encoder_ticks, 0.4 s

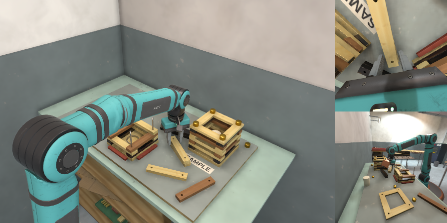R joints -14 4 105 0 70 -54, 669 154 45, 0 0 -100, -93 37 0, 41. Base. Camera 43 -439 789, 58 59 -57, 73 -69 2
1887,2098,3241,2049,2849,1434,41,0,0,2048

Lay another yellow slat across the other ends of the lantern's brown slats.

1887,2099,3241,2049,2849,1434,31,0,0,2048
